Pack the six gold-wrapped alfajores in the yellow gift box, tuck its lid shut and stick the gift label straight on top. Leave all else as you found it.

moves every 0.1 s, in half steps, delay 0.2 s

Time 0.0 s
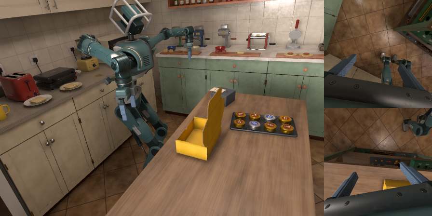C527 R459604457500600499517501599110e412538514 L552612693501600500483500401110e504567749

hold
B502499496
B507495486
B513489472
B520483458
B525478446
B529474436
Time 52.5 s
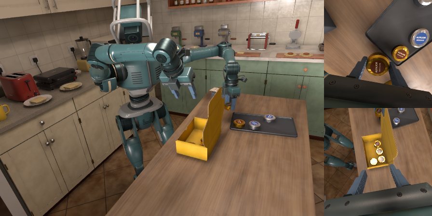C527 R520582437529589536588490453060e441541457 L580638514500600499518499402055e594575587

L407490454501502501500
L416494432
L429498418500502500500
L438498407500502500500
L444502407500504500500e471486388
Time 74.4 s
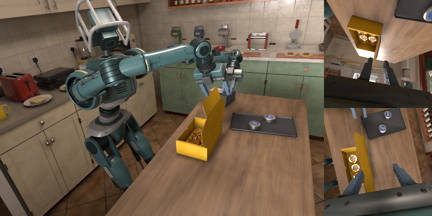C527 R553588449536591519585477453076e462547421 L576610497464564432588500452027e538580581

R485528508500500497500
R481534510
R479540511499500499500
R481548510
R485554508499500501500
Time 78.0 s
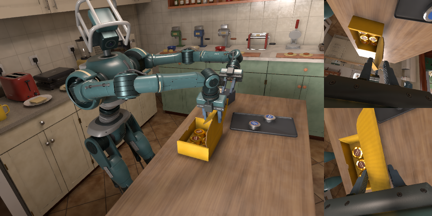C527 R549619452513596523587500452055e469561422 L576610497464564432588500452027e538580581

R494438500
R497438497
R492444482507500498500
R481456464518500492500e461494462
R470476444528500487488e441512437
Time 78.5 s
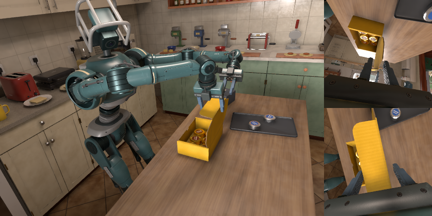C527 R548604451519595523587495452076e465554421 L576610497464564432588500452027e538580581

R467500432532500485500e435534429
R466518427533498487480e432550431
R465526425533498487500
R463530424530498487486
R463530421530500487500
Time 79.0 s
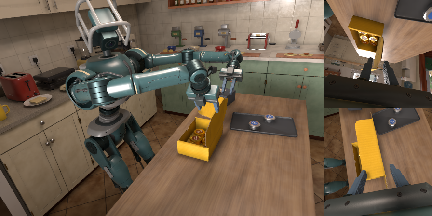C527 R541600437528585544587497451055e452559406 L576610497464564432588500452027e538580581

R466532427529500488484
R470536438526500489500
R479530457518500492500
R490518478
hold
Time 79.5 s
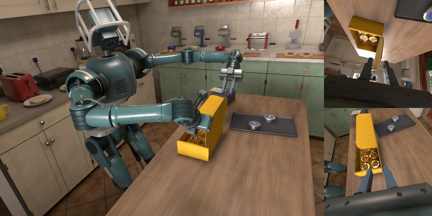C527 R532608418536567564587499451028e438573397 L576610497464564432588500452027e538580581

R500500503
hold
R506502503501500501500 L503506494501500501500
R517508505503498505500 L508518488503502505500
R522516512503498505492 L506528478503502505497
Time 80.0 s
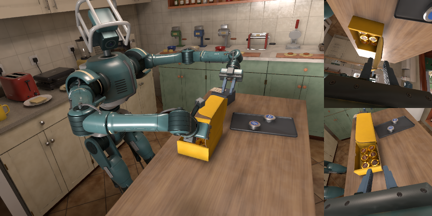C527 R530610416538564567587500451028e437576396 L576610497464564432588500452027e538580581

R521524522 L497532473
R519530530500504500484 L483532468500496500497
R521538543500510500500 L477538460500490500500
R519538539499526501500 L478538464503474500497
R510526525497548503500e448484480 L485526478504452498500
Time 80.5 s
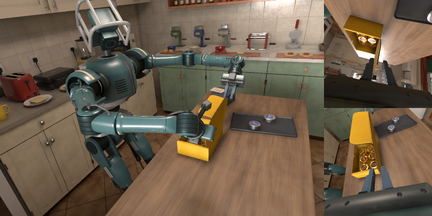C527 R535615420536564568587503451012e442578398 L575616491462564434588503452021e538582575

R498508511496562502500e431464475 L486510495503438500497
R488500511497566500500e434452481 L483502504503434500500
R488498511497562500500e463468491 L486500506503438500497e484450563
R492498509500550500500e475442501 L487500502500450500500e489448539
R496498507501538499500 L492500500500462500497
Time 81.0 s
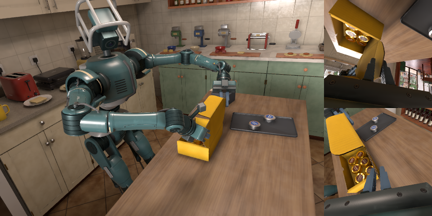C527 R537620426559566546560502420011e431573394 L571622486492566425600503492016e536582591

R497498506500532500500 L492500500500468500500
R496500507499530501500 L492502500501470501500
R496500507500530503500e512448519 L492502500501470501500
R496500510500532503500e510480509 L491502498501468501500e500480492
R499500510500536500500e507512498 L491502498503464500500e504502493
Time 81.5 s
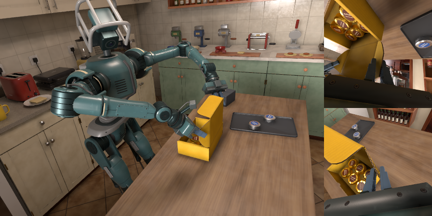C527 R535620428572566522529501404011e429557397 L568622487519566427596502527012e533570596

R500500508500536500500e509530492 L493502496503464500497e507520490
R500500508500538500500 L493502496500462500500e509526481
R501500511499552501500 L490504493501448501500e514522464
R501500517499566501500 L488504492503434500500e518512435
R504500514497558500500 L491504492501442499500
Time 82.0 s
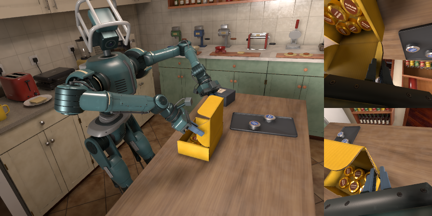C527 R534620431574567500499501400011e432558397 L565621486540567437584501554009e534570594

L498504496501468499500
R503500500500510500500
L503502503501498501504
hold
L500502500500500500497
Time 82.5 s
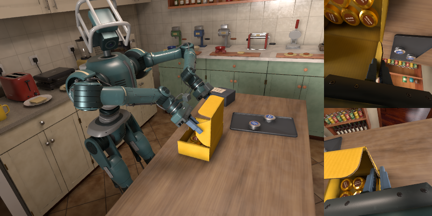C527 R534620434570567473464500407011e443558402 L563621485560566455560500580009e537571583

hold
hold
R500500503500512500500 L499500499500488500500
R502500507500522500500 L496500496500476500500
R503500508499528501500 L495500493500472500500
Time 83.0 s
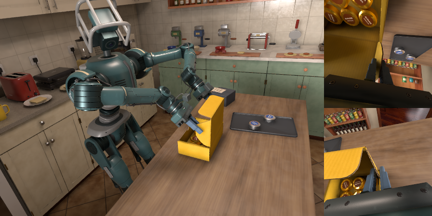C527 R534620433569567473464500407011e443558402 L563622485560566455560500580010e537572583

R502500507497526500513 L496500496501474499513
R499500499500512500500 L499500501500488500500
R492496491501492499529 L503496511501508501527
R472476477503464500500e415490457 L503476535500536503500
R450454469501442501521e362488441 L499454558499558501518
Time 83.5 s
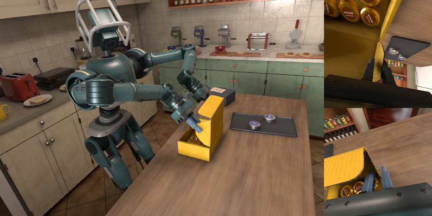C527 R535620435563567460447500415021e451558406 L562622484567566467544500590023e538572575

R437440462500436500500e337496445 L497440572497564500500
R438440461500440500509e345506463 L498438571499562499507
R465454464487440502500e400502486 L513452549509560492500
R497470465472438507505 L528470523522560482505
R519488466458440511500 L538486499531562471500
